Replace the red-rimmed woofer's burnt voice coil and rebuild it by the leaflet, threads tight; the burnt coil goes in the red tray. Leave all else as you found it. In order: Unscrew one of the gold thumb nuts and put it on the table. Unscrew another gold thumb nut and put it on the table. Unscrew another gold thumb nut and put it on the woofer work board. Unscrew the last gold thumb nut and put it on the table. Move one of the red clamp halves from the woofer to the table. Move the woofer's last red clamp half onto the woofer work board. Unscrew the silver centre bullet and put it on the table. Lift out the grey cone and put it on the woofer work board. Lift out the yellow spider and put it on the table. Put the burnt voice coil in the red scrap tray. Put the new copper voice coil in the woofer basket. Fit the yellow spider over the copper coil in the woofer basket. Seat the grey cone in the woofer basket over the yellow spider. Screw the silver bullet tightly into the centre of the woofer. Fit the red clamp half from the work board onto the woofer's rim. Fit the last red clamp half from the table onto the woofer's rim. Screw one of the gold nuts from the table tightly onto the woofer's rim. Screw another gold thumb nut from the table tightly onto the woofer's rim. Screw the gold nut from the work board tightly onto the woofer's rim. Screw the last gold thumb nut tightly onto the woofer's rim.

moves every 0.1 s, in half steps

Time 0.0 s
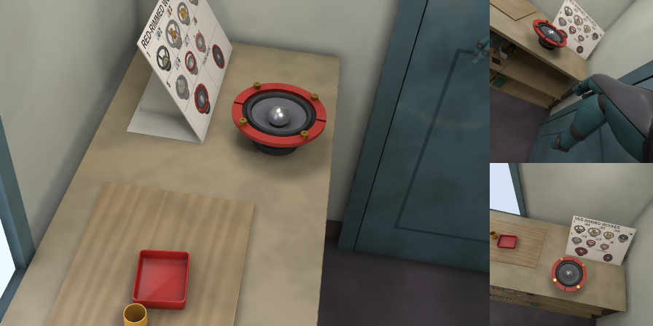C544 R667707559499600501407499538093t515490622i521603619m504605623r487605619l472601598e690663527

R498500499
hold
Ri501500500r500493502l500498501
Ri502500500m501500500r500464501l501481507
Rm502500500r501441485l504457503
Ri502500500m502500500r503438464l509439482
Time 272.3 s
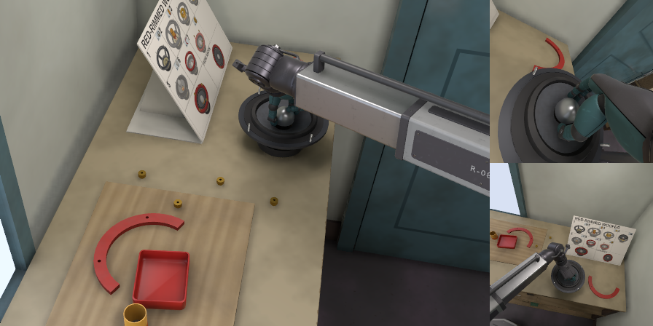C544 R542738542499600500576501565056t514512622i524583623m506583623r492531578l482532570e542685504

R498500499499612497500
R500502500498608499500
R499500502499572497500
R499498502497530496500
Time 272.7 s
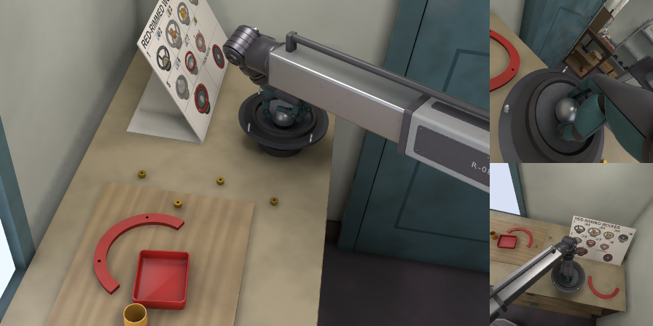C544 R542739542499600501600501503056t514512622i524583623m506583623r492531578l482532570e532685520

hold
hold
Rt501501500m500499500
Rt501505500i500497500m500496500
Ri500493500m500495500
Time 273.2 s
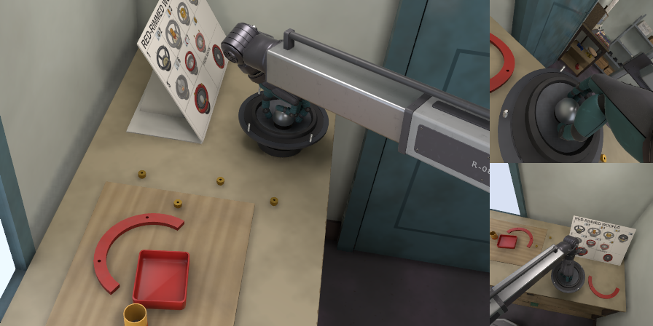C544 R542738542501600500600499496055t515512622i524583623m506583623r492531578l482532570e531685521

Rt500504500i500490500m500495500
Ri500497500m500495500
Rt500499500i500498500m500495500
Rt500506499i499494499m500496499r500500499l501500500
Rt501518496i498488499m500492498r500499496l501500497
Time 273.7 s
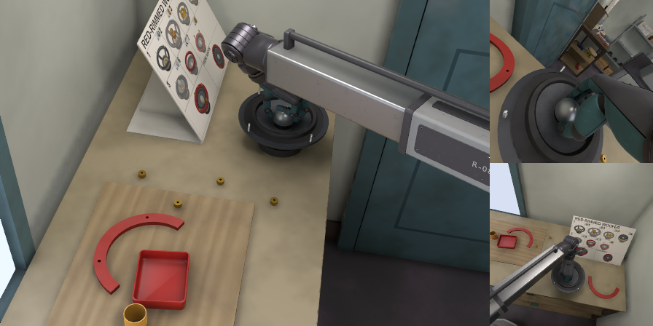C544 R542738542501600500600499496045t515516622i524577623m506576623r492531578l482532570e531685521

R499500502500498500500t502528492i498483497m500486495l502499496
R499500502499464502500m500486496r500499496
R500500500499418502500t503529491i498481496m500483495r500499496l502500496
R498500499500394500500r500499496l502499496
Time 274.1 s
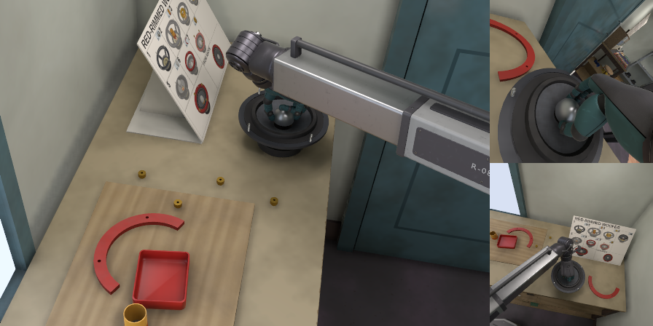C544 R542738542500600499593500536042t515518622i524575623m506575622r492530573l483531565e534685514

R498500499500390500500i498482497r500499496
R498500499500390500500t503530491r500499496l501499496
R498500499500390500500
R500500500500390500500t502528491m499485496r500499496l500500497
